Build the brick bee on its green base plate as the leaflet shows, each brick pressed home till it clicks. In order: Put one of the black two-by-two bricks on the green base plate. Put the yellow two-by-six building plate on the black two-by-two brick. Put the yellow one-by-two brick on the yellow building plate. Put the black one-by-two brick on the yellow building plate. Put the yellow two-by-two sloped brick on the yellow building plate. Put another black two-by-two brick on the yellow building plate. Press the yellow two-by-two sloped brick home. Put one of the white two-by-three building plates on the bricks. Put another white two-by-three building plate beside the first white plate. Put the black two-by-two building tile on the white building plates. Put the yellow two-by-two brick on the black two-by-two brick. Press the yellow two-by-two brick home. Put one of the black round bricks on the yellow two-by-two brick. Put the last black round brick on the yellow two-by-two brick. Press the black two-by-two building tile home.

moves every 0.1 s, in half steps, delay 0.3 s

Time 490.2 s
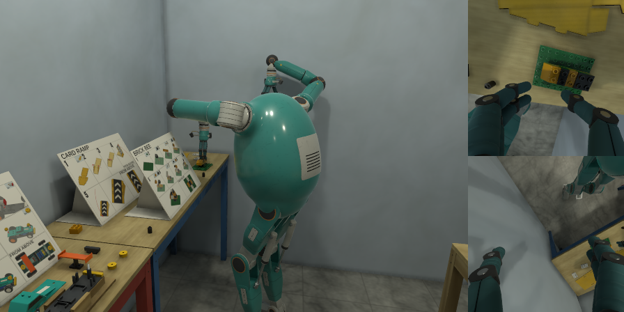C515 R555550759500600499436499423126t500425646i512574647m488574647e622524745 L462624712500600500508500600046t500532645i512469647m488469647e433550644

hold
hold
hold
L500498500
hold
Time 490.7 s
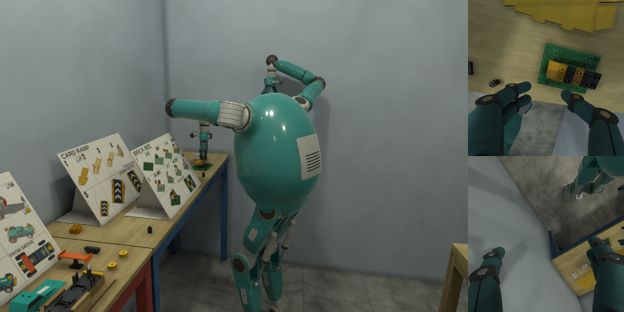C515 R555550759500600499436499423126t500425646i512574647m488574647e622524745 L462625710500600500508500600046t500532645i512469647m488469647e433549643

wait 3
B501499494
B502497482
L501500503 B504495468
B506494457
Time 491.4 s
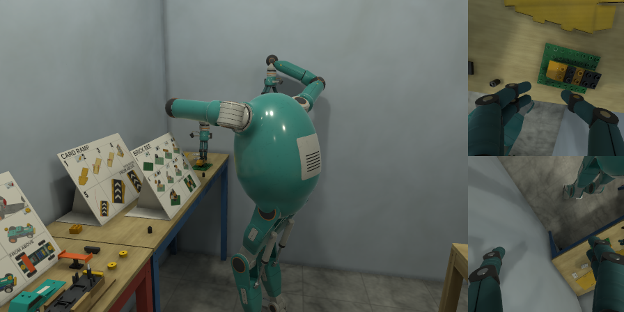C515 R555550759500600499436499423126t500425646i512574647m488574647e622524745 L462624710500600500508500600046t500532645i512469647m488469647e433549643

B507492446
B508490437
B509489430
B509489426
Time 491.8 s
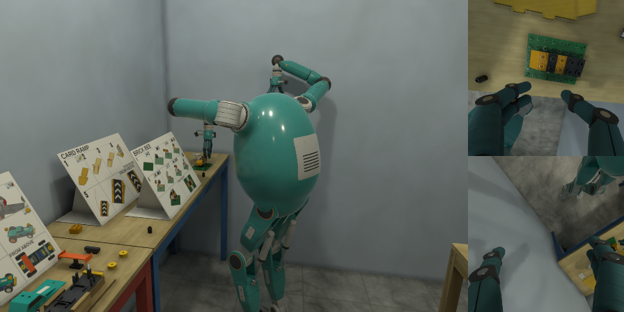C515 R566550760500600499430499429126t500425646i512574647m488574647e631524740 L469624719500600500516500599046t500532645i512469647m488469647e434549654

B510488423
B510488423
B509488425
B509489430
